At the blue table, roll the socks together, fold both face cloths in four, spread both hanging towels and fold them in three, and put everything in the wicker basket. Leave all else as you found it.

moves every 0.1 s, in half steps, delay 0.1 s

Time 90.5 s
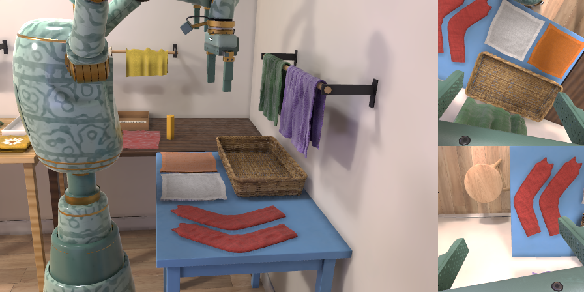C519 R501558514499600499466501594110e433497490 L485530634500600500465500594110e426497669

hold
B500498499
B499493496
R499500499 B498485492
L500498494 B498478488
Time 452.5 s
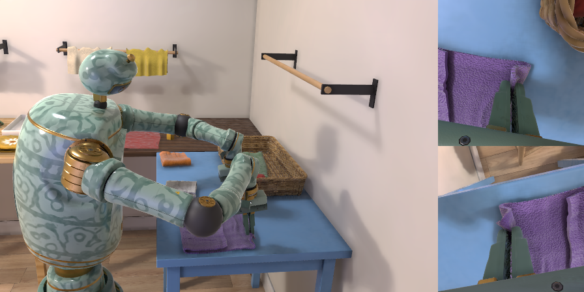C519 R530674532513599502402514485004e495623464 L523674594513599502598487516004e468623647

R500468500e494458502 L497468500e495460497
R497452500500500497500e491440502 L497450500500500497500e490442495
R497444500e489436502 L497446500e489440494
R499446499e488440505 L500446500e491442492
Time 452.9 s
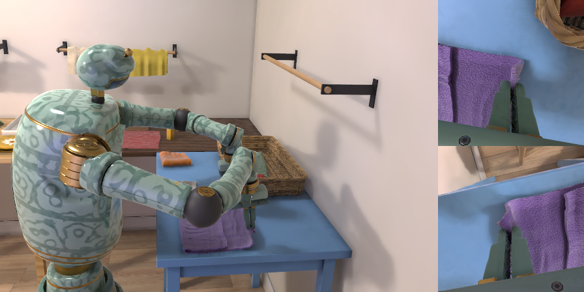C519 R530667532514599502402514485004e493612464 L522667593514599502598486516004e466612646

R500454500e488448505 L500454500e491448490
R500466500e488456508 L500466500e491458490
R500482500500500500500e490470506 L500482500e491472490
hold
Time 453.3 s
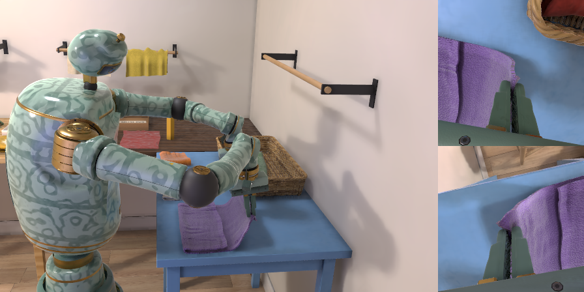C519 R530658532514599502402514485004e491603465 L523658593514599502598486516004e465604645

R500502500 L500502500500500500500
R500500500500500500500
hold
hold
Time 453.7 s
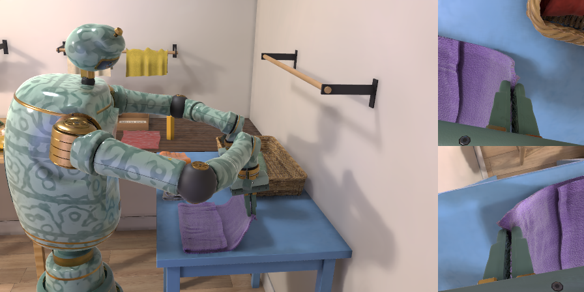C519 R530658532514599502402514485004e491602465 L523658593514599502598486516004e464603644

hold
R487494498502500490500 L487492498501500492500
R476490494503500482500 L475488496503500482500
R457486490503500479500 L455482492504502478500
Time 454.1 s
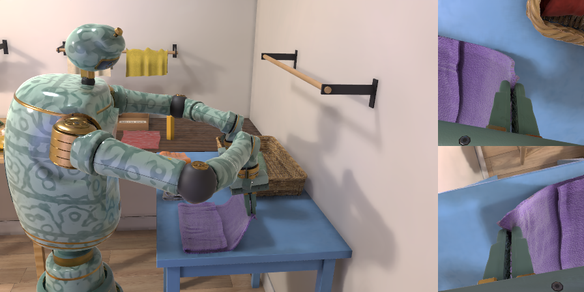C519 R529657532518598503403518485004e490602462 L521658593518598502597482516004e463603647

R444484488503500479500 L441482491504500478500
R438486488503500479500 L437484489504500480500
R438488488503500479500 L434488489504500480500
R443498489503500482500 L438498491504500480500
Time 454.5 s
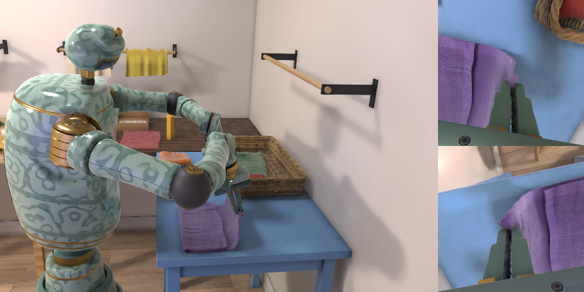C519 R517654529533594505407534485004e487601454 L510654591533594505593466514004e458601653

R444510491502500485500 L444508491504500483500
R447522491502500485500 L447520494502500485500
R447528491502500485500 L448528493501500486500
R450532491501500483500 L448532493502500485500
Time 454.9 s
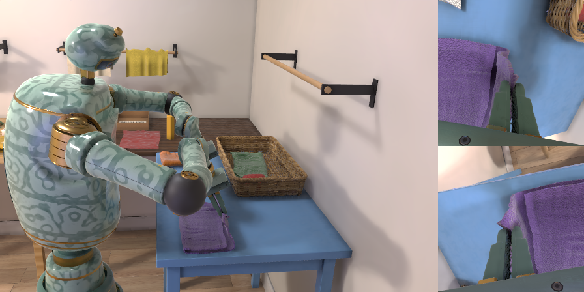C519 R507656528543590507411544486004e485603451 L499656589544590507589456514004e456603655

R454534493501502486500 L454532493504500486500
R456534493501502489500 L456534493502500490500
R459534493 L459534493500500494500
R462534493500500497500 L461534495502500496500
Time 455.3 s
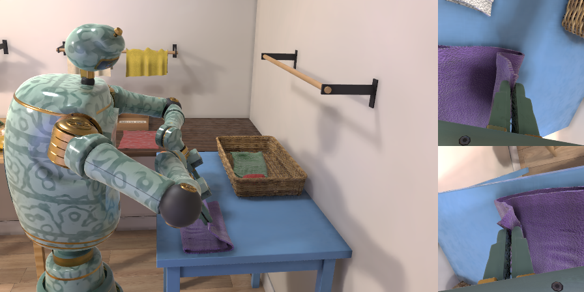C519 R497663526552585508416553488004e483610451 L489663588552585508584447513004e455610655

R465536494500500497500 L465534496
R469532495 L470532497500498497500
R473530497500500497500 L472530495500500497500
R478526496 L476526497
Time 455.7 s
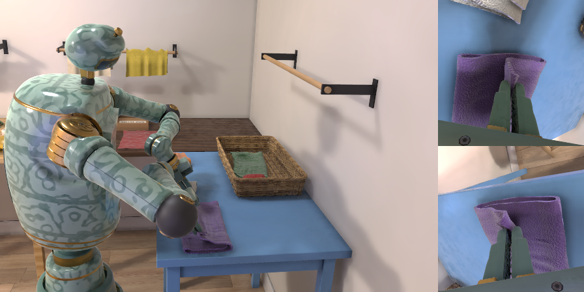C519 R490671525554584509417555488004e481617451 L482670587554584509583445513004e453616654

R480524496 L479524497500500500500
R480522496499500501500 L482524497
R483520496 L485520498
R487516498 L486514499
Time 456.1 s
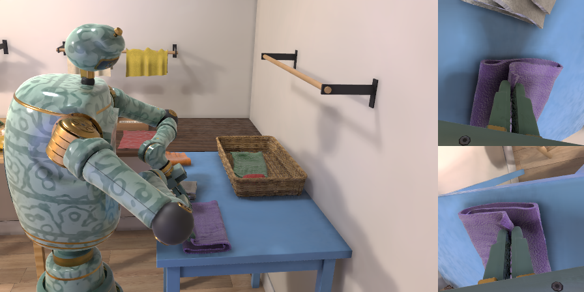C519 R485676524554584509417555488004e479621451 L477676586554583509583445513004e451621653

R490512498 L492510499500500503500
L494506500
hold
hold
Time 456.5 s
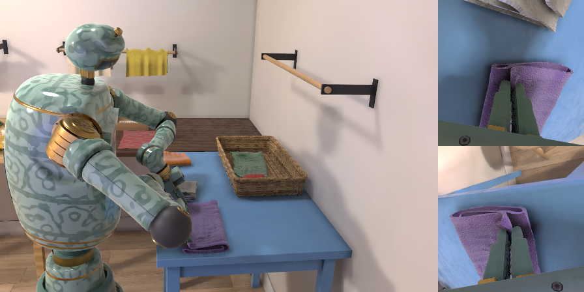C519 R483679524554584508417555487004e478623451 L476678585553584508583446513004e450623652

L500498500
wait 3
R500498500
hold
hold
R500498500500500500500
hold
R501498499500500500510 L500498500500500500510
R501498499500500503504 L500498500500500500504
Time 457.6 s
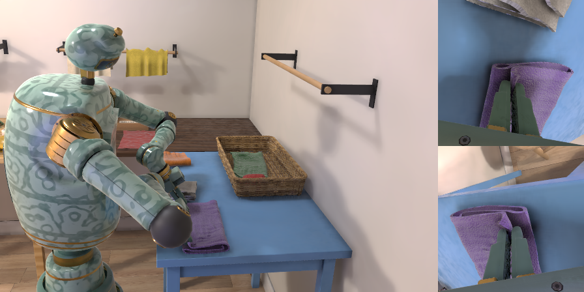C519 R484678524554584508417554487004e478623451 L475678585553584508583446513004e451623652

R501496499 L501496501500500503507
R503494500500500503507 L504494502
R503494500500500503513 L504494502500500503506
R501496501498500504500 L503494500
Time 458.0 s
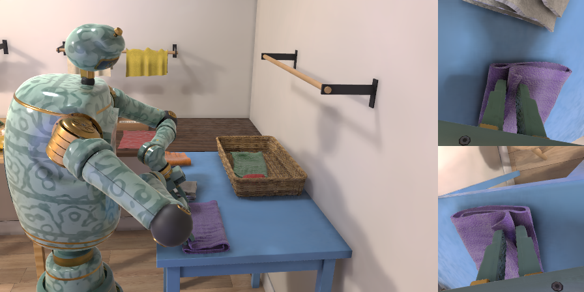C519 R484677524552585508416553487020e478622451 L476678586552585508584448513020e451622653

R499498501498500507500 L500498500498500507500
R497500500499500514500 L496500498498500515500
R494500500497500521500 L494502500497500521500
R493502498496500522500 L493502498497500521500
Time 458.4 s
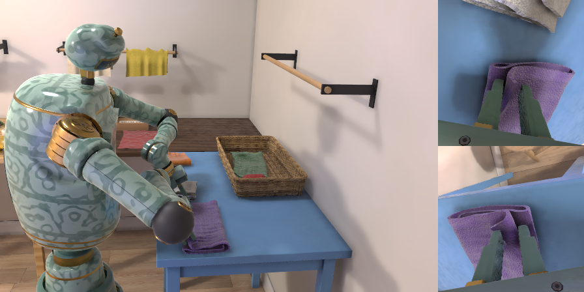C519 R484677524545589507412546487020e479620451 L476677586545589507588455513020e451620653

R492502499496500522500 L492502499496500522500
R492502499499500523500 L490502498496500522500
R490502498499500523500 L492502499496500522500
R490502498497500524500 L490502498497500524500
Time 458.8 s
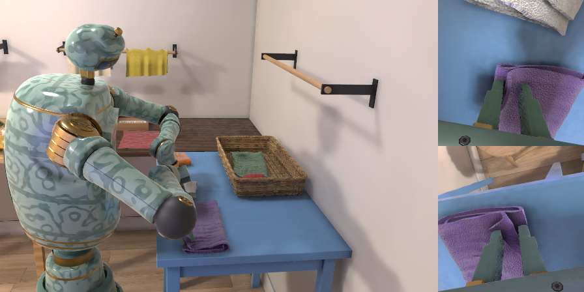C519 R483678524530595505406531486020e480617450 L474678585530595505594469515020e452617654

R487500498497500521500 L487502498497500521500
R483500499498500515500 L483502496498500515500
R479502497498500513500 L479502497498500513500
R473504497498500513500 L473502497498500513500
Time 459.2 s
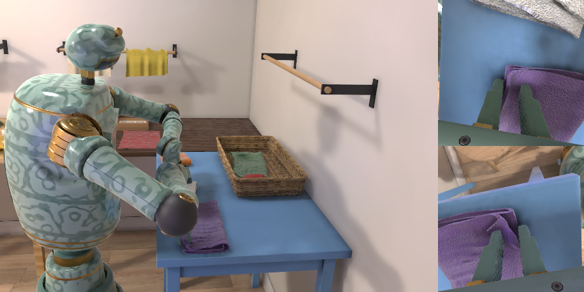C519 R480678523517599503403517485020e481615450 L472679585517599503597483515020e453615654

R475504496498500513500 L473502497498500513500
R476502497498500513500 L478502496499500514500
R485500498498500510500 L485502498
L494500500500500506500
